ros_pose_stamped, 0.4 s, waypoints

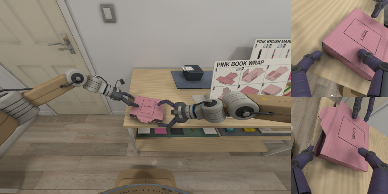R 402 -77 42, 37 70 -61, 85 1 52, 89, tips 0 -58 145, 0 48 146. L 494 67 35, 11 -76 -64, -90 -36 27, 79, tips 0 48 146, 0 -48 147. Base. Head 0 46. Camera 108 1 469, 70 0 -72, 0 -100 0
right_pose: {position: {x: 0.4019, y: -0.0767, z: 0.0415}, orientation: {x: -0.555, y: -0.705, z: -0.435, w: 0.081}}
right_gripper: {position: 0.0894}
right_thumb: {thumb_x: 0.0000, thumb_y: -0.0584, thumb_z: 0.1450}
right_index: {index_x: 0.0000, index_y: 0.0476, index_z: 0.1465}
left_pose: {position: {x: 0.4939, y: 0.0670, z: 0.0352}, orientation: {x: 0.779, y: -0.461, z: 0.268, w: 0.331}}
left_gripper: {position: 0.0792}
left_thumb: {thumb_x: 0.0000, thumb_y: 0.0483, thumb_z: 0.1460}
left_index: {index_x: 0.0000, index_y: -0.0475, index_z: 0.1466}
base: {forward: 0.0000, left: 0.0000, turn_left: 0.000}
head: {pan: -0.002, tilt: 0.801}

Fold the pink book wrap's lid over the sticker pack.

right_pose: {position: {x: 0.4124, y: -0.0850, z: 0.0393}, orientation: {x: -0.551, y: -0.709, z: -0.436, w: 0.064}}
right_gripper: {position: 0.0700}
right_thumb: {thumb_x: 0.0000, thumb_y: -0.0378, thumb_z: 0.1452}
right_index: {index_x: 0.0000, index_y: 0.0477, index_z: 0.1460}
left_pose: {position: {x: 0.4945, y: 0.0697, z: 0.0290}, orientation: {x: 0.791, y: -0.446, z: 0.279, w: 0.313}}
left_gripper: {position: 0.0645}
left_thumb: {thumb_x: 0.0000, thumb_y: 0.0371, thumb_z: 0.1460}
left_index: {index_x: 0.0000, index_y: -0.0475, index_z: 0.1465}
base: {forward: 0.0001, left: -0.0001, turn_left: 0.000}
head: {pan: 0.001, tilt: 0.801}
